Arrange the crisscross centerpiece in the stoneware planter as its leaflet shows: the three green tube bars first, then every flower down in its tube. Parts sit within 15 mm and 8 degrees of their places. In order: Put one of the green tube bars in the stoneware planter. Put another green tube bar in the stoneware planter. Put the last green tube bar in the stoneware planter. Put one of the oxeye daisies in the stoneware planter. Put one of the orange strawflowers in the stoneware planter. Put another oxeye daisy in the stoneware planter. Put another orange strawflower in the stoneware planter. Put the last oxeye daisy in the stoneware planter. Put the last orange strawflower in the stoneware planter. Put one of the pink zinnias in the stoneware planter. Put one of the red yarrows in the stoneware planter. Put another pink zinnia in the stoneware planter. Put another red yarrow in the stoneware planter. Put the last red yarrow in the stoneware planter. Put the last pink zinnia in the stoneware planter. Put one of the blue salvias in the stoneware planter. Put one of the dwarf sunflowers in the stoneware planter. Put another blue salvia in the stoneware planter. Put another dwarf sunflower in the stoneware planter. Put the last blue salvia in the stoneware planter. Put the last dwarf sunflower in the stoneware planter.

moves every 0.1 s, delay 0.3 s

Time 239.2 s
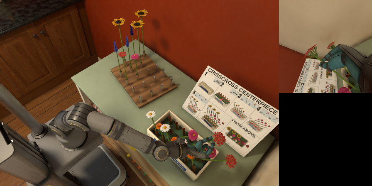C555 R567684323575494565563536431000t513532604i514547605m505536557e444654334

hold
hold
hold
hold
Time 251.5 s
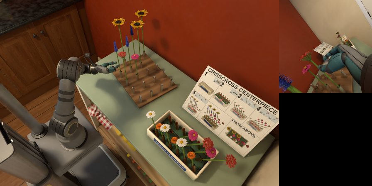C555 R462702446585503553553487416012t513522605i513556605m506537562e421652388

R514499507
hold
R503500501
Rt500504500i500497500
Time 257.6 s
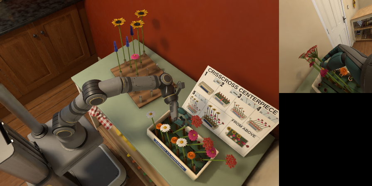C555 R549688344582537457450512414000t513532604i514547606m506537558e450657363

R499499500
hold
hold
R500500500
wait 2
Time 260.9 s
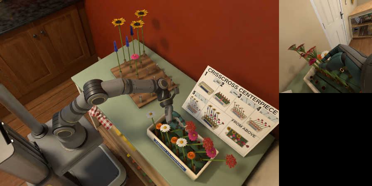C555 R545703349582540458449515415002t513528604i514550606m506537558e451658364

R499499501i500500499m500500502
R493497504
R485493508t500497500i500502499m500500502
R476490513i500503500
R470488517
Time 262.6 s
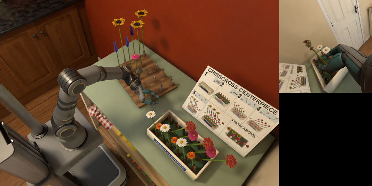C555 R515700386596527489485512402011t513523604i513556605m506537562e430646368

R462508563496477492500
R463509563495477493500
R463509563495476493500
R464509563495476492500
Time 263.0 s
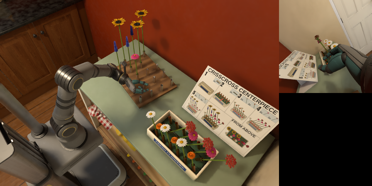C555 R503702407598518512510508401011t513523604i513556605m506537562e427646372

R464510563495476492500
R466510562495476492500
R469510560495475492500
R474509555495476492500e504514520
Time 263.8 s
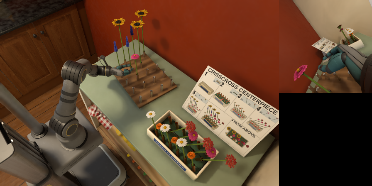C555 R480708447581507558558491419011t513523604i513556605m506537562e427652386

hold
R501500500
hold
hold
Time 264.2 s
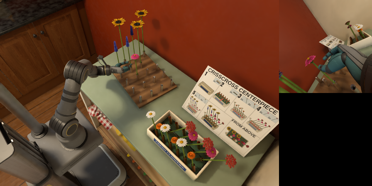C555 R479709454575505566566487426011t513523604i513556605m506537562e428655389

hold
hold
R502499499
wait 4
R507500504
R512500509
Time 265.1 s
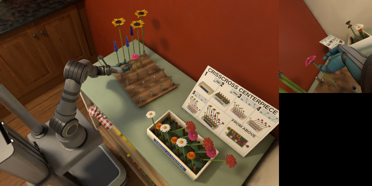C555 R479709454575505566567487426011t513523604i513556605m506537562e428655389

R518500513
R519500515
R518500515
R516500513
R512500509
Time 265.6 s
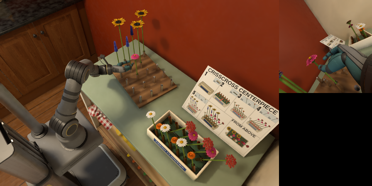C555 R482709456575505566566487426011t513523604i513556605m506537562e429656390

hold
hold
Rt500503500i500499500
Rt500505500i500496500
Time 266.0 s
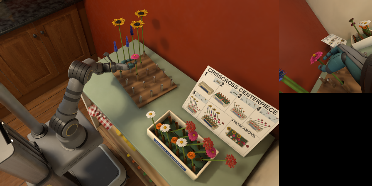C555 R487709460575505566566487426011t513523604i513556605m506537562e431658392

hold
Rt500504500i500496500
Rt500504500i500496500
Ri500496500
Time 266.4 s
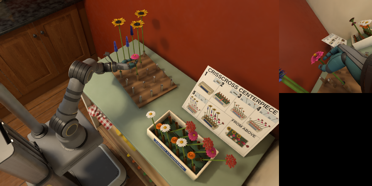C555 R488709461575505566566487426010t513524604i513556605m506537562e431659392

Rt500503500i501496500
Ri500498499
Rt500503499i500497499m500500498
Rt499500500i499500500m499500500
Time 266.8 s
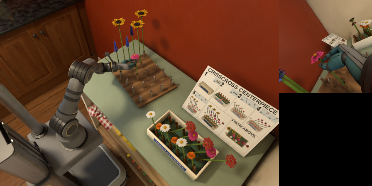C555 R488709461575505566567487426001t513530604i513550605m506537562e431659392

Rt500503499i500497499m500500499
Rm500500498
hold
R500496500m500500497
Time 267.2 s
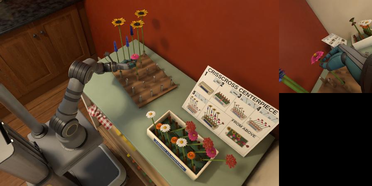C555 R488709461575505566567487426000t513531604i513548605m505537561e431659392

R500491501i500498500
R500487501
R500486501
R500490500
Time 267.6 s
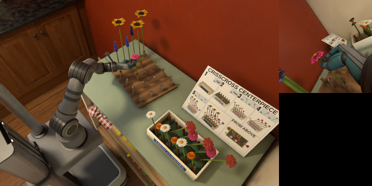C555 R488708461575505566567487426000t513532604i514547605m505537559e431659392

hold
hold
hold
R501503499
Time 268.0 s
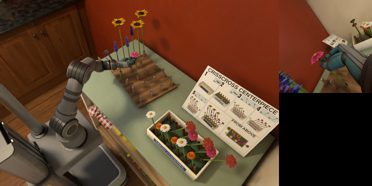C555 R487705461575505566566487426000t513532604i513547605m505537558e430657391

R501507499
R502511498i500497499m500500499
R502511498
R502508498t500501500i500499500m500499500
R501504499t500499500i500501500m500500501
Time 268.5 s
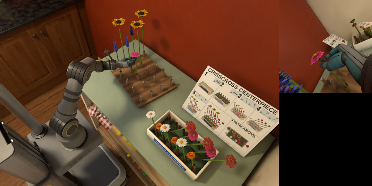C555 R487705461575505566567487426000t513532604i513547605m505537558e430657391

Rt500499500i500502500
Rt500498500i500502500
Rt500497500i499503500
Rt500494500i499506500
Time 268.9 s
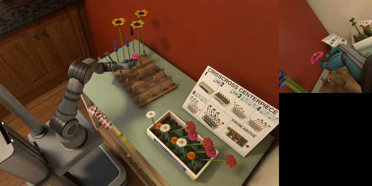C555 R488708461575505566567487426000t513531604i513548605m505537558e431658392

Rt500494500i499506500m500500502
Rt500495500i500505500m500499503
hold
R500500499m500500502
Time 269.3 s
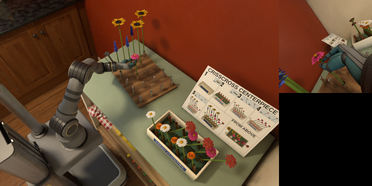C555 R488708461575505566567487426004t513528604i513551605m505537558e431658392

R496500495
R491500491
R485500486
R482500483
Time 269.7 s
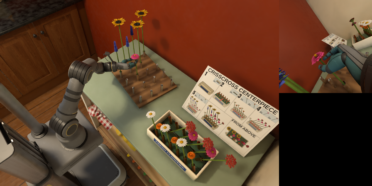C555 R487708461575505566567487426010t513523604i513556605m506536562e431658392

R482501483
R484500484
R489500489
hold
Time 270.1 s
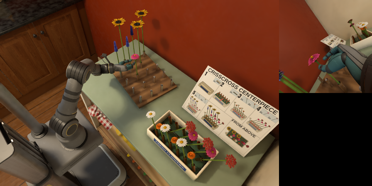C555 R483708457574505567567487427011t513523604i513556605m506537562e429656390

hold
hold
hold
R507500505
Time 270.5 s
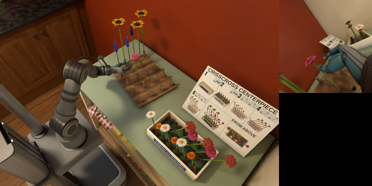C555 R479708453574505567567487427011t513523604i513556605m506537562e428654389

R513500510
R518501514
R519501516
R519500515
R517500514
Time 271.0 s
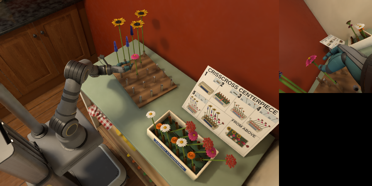C555 R481708455575505566566487426011t513523604i513556605m506537562e428655389

R512500510
R507500505
hold
Rt500502500i500498500
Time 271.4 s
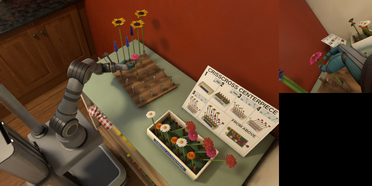C555 R487709460575505566566487426011t513523604i513556605m506537562e430658392

Rt500504500i500496500
Ri500496500
Rt500504500i500495500
Rt500503500i500495500
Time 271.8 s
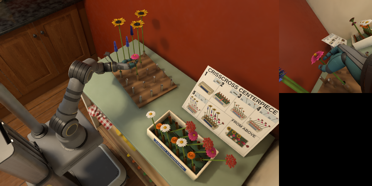C555 R488709461575505566566487426010t513524604i513555605m506537562e431659392

Rt500503500i500495500
Rt500503500
Rt500501500i500499500
Rt500503499i501495498m500500499
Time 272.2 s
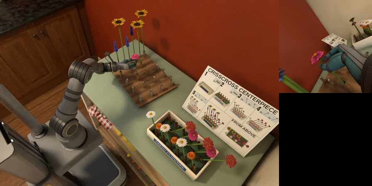C555 R488709461575505566566487426003t513528604i513550605m506537562e431659392

Rm500500497
R500499500i501496499
R500495500m500500497
R499491501
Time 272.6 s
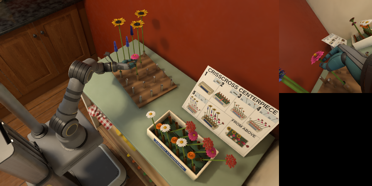C555 R488709461575505566566487426000t513531604i514547605m506537562e431659392

R499487501
R499486501t501502500m500500499
hold
R500494500
